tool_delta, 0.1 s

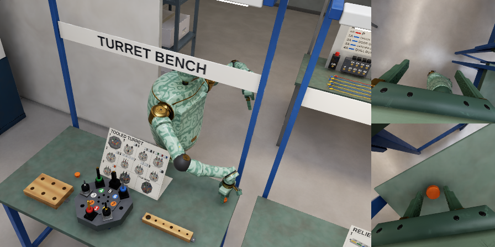R 330 1480 1166, 0 100 -1, -61 -1 -79, 50. L 518 1182 1723, 31 94 -9, -32 1 -95, 110. Base. Camera 1511, 4 63 78, 100 -7 0

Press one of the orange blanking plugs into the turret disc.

R500500505500500500500 L500500500 B500500500
